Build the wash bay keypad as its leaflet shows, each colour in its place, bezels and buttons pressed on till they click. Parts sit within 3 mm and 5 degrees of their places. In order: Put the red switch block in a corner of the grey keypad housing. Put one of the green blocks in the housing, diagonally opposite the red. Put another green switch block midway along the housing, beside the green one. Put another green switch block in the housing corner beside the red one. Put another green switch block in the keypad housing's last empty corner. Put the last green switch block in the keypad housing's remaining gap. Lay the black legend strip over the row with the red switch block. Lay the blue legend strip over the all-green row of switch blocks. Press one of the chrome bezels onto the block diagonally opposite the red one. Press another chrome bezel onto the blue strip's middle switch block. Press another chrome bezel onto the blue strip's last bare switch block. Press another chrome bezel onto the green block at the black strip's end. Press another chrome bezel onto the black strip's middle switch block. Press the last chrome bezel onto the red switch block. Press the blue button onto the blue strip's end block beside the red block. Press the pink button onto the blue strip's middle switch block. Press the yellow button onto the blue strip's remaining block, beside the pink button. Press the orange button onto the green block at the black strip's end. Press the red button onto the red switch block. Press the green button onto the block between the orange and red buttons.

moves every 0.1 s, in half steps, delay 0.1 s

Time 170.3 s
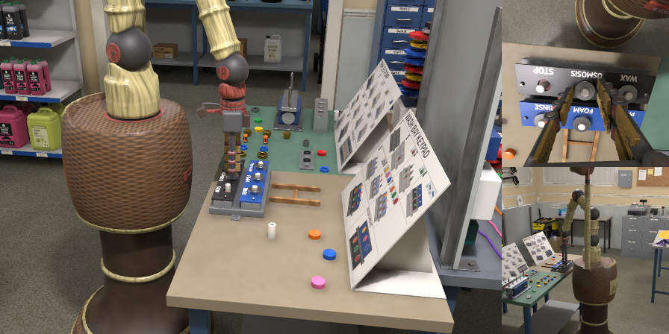C526 R491652560500600500497500600041e447491588

R504454565
R509472595
R511490612
R511504622
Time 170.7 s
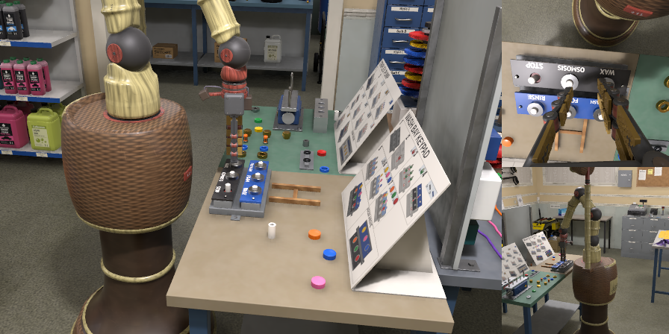C526 R492643568500600500497501600043e441486597

R511506622
R509506620
R509506620
R509504620
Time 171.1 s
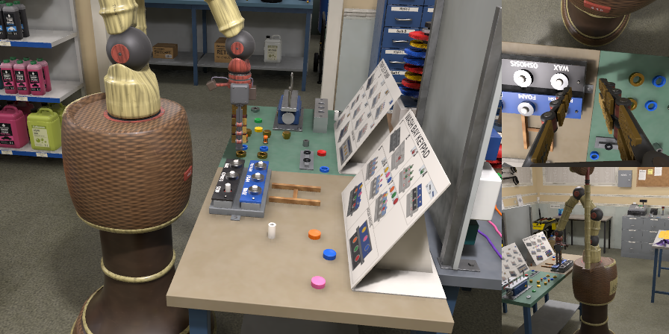C526 R495644595500600498497502600047e441486605

R511504622
R511504620
R509506620
R511504620
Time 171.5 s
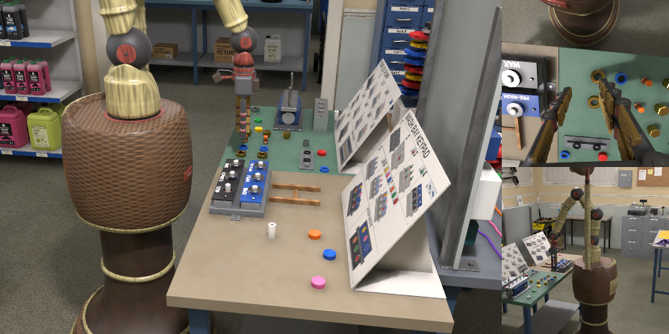C526 R497645617500600498497502600047e444487614

R509504620
R511504620
R509506620
R511504620
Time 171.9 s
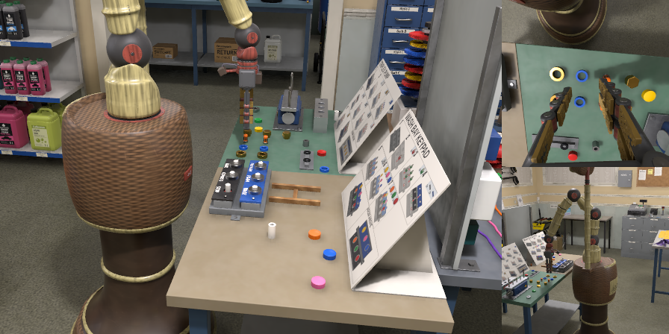C526 R500647644500600498497502600047e448489624

R511504620
R511504620
R511506622
R511506620
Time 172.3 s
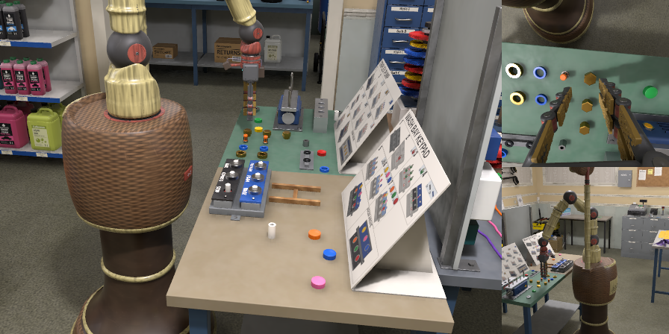C526 R502648668500600499497501600047e452493636

R511506620
R511504620
R511504620
R511504620
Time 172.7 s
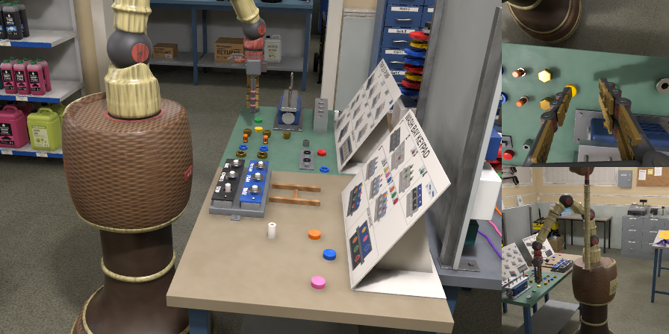C526 R505649692500600499497501600047e456498649

R511506620
R512504618
R510504610
R507502588
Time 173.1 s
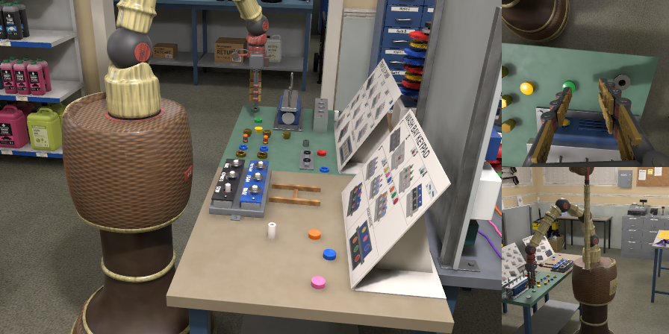C526 R507651716500600499497501600047e459505662

R505502563
R502498533
hold
hold
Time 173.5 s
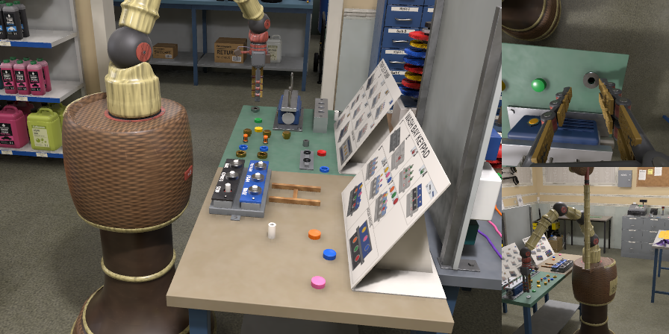C526 R509651730500600499497501600047e460511670

hold
hold
hold
R494510507
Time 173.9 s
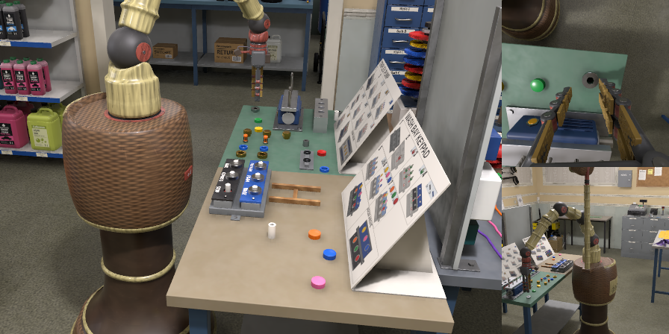C526 R509651730500600500497500600047e460511670

R490524514
R490538514
R493540511
R495536503
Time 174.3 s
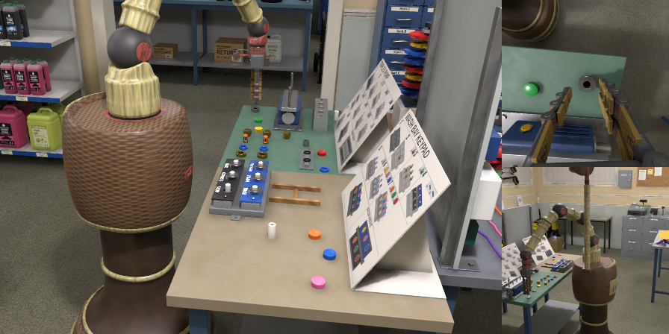C526 R508656733500600500497500600047e461514673

R496528499502500500460
R499516498502500500460
R499506498500500498460
hold
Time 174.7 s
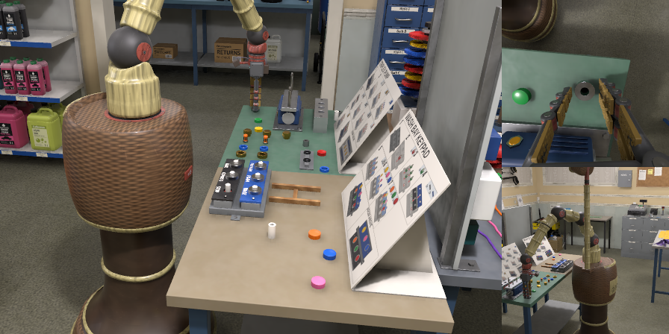C526 R508663733500600500497500600047e463518675

hold
R498496500500500500460
R499496498500500500462
hold
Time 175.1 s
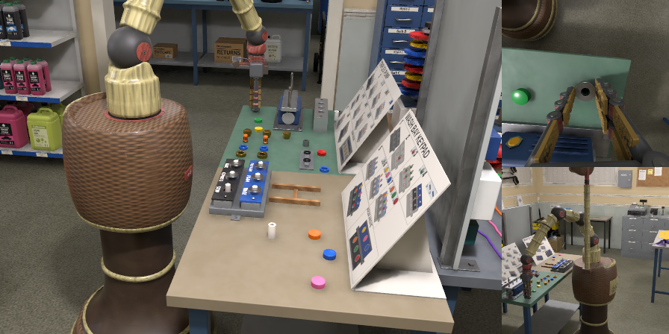C526 R508663733501600500497500600035e462518675

hold
hold
hold
R498478500
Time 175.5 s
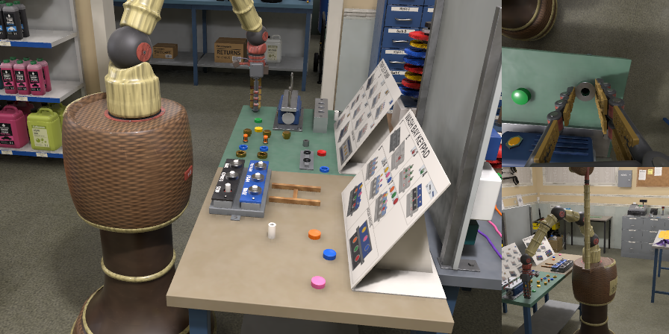C526 R508663733501600500497500600034e462518675

R499458498
R498430485
R493422463
R491436430
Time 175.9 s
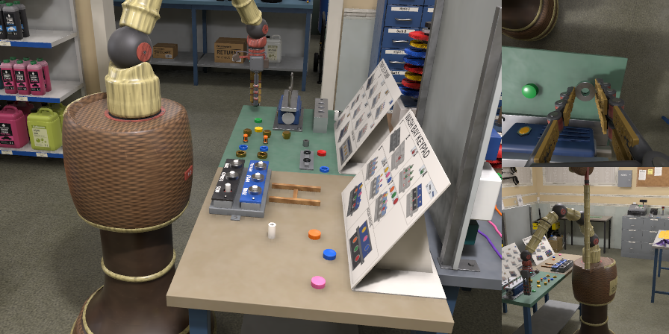C526 R508654732501600500497500600034e461513672

R488464400
R486486383
R488490384
R486494383
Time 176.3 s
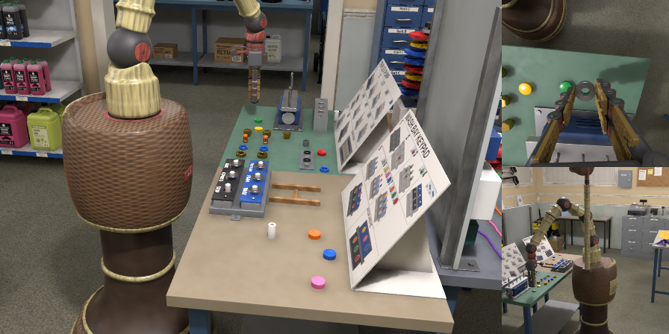C526 R506648712501600501497499600034e457503660

R486492383
R486492383
R486492383
R484492383
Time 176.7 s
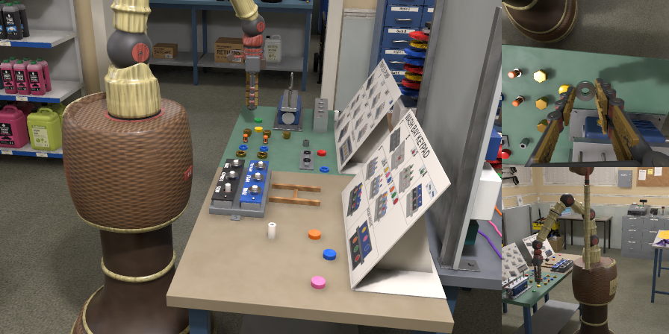C526 R503647689501600501497499600034e454496647

R486492383
R486492381
R486492381
R486492383
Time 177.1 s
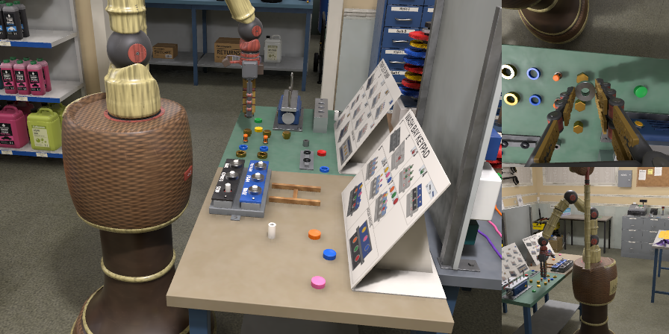C526 R501646666500600501497499600034e450491634

R486492383
R486492383
R486492381
R486492381
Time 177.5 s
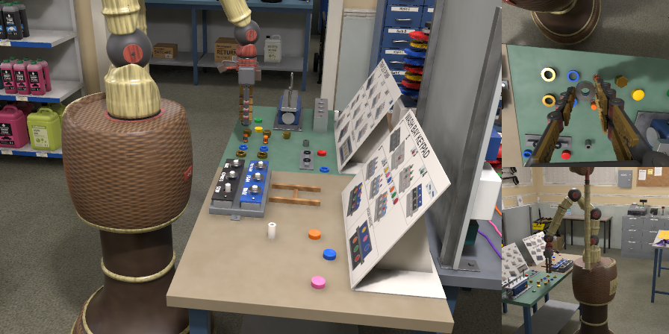C526 R499644642500600502497498600034e445488623

R488492382
R488492384
R486492383
R486492381
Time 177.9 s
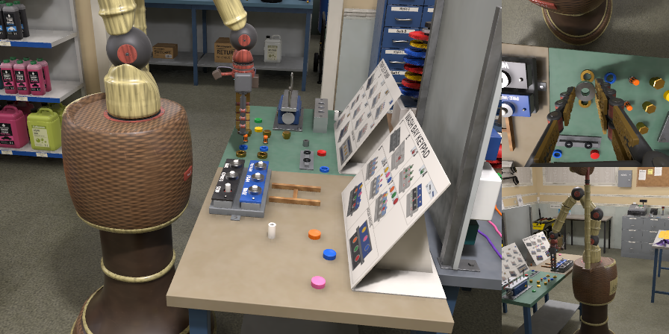C526 R496643619501600502497498600034e441486614

R486494381
R488494382
R488492382
R488492382
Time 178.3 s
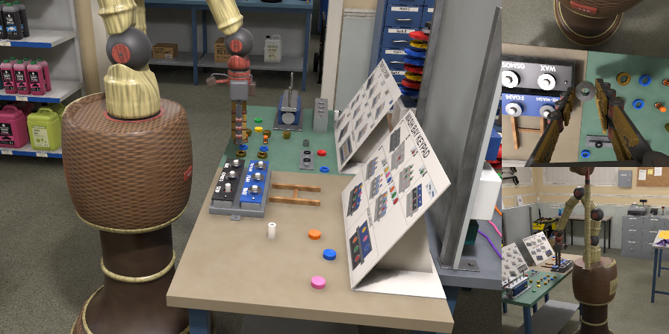C526 R494643596501600502497498600034e439485606

R486492381
R486494381
R487492379
R489492380
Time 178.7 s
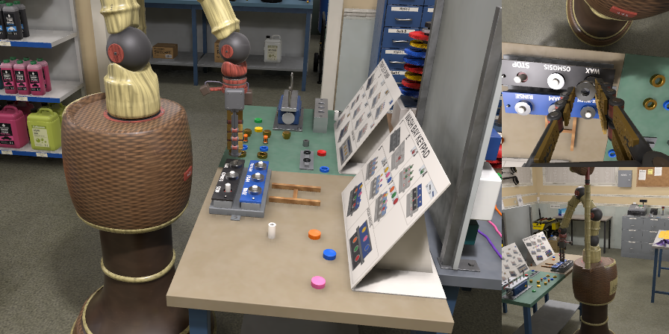C526 R492642573501600502497498600034e439485598

R488492382
R487496386
R489502394
R492518424
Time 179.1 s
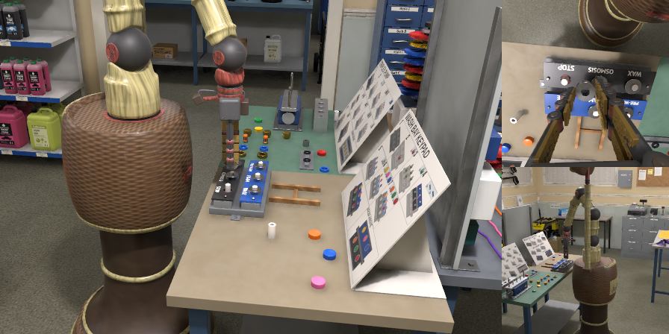C526 R489641550501600501497499600034e441487589

R496528460
R497524487
hold
hold
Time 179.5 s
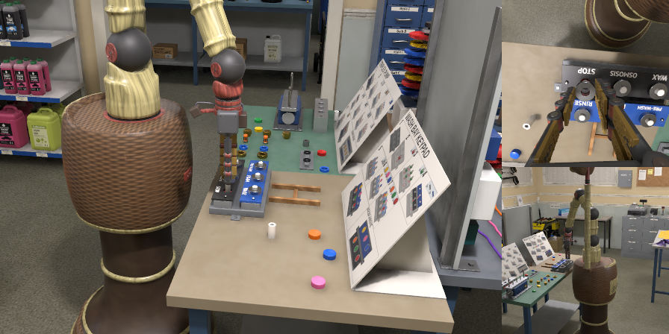C526 R489645542500600501497499600034e444490582

hold
hold
R500498500
hold
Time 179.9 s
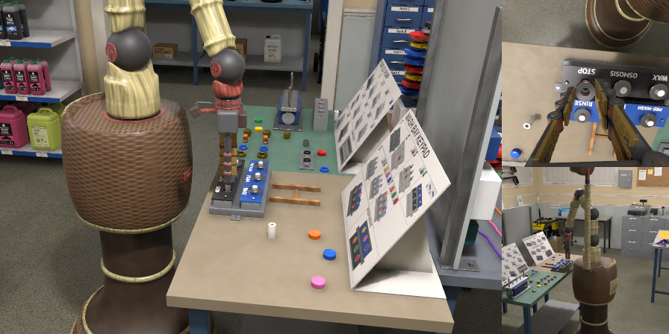C526 R489645542500600500497500600034e444490582

R500498502
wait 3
R498500501
R496504501
R496508501
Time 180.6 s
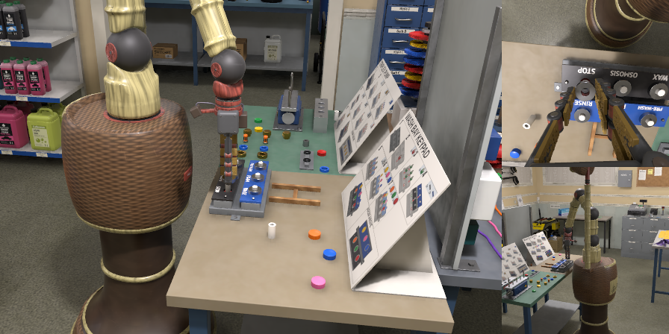C526 R489646542500600500497500600034e445491582

R498512501
R498518501
R498522501
R498522501
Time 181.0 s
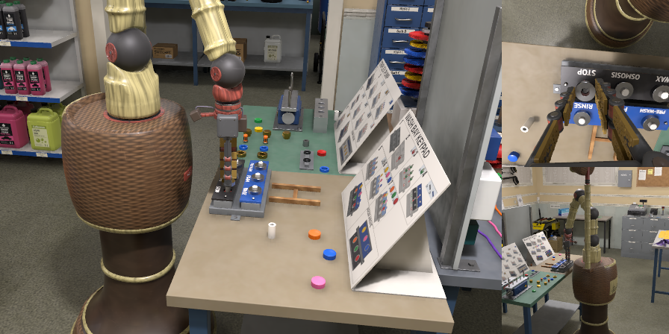C526 R489649542500600500497500600034e446492580

R500518502
R500510502
R500504502
hold
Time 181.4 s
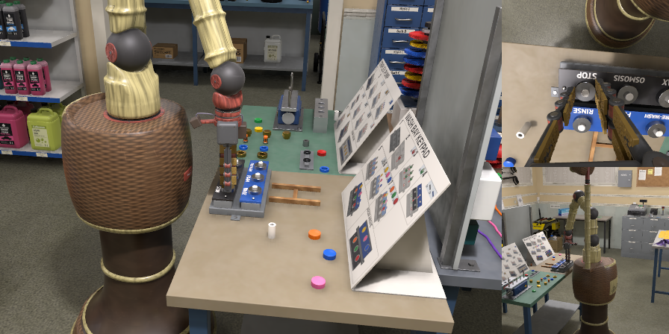C526 R489653542500600500497500600034e449494578

hold
R500502502500500498510
R500502502500500498507
hold
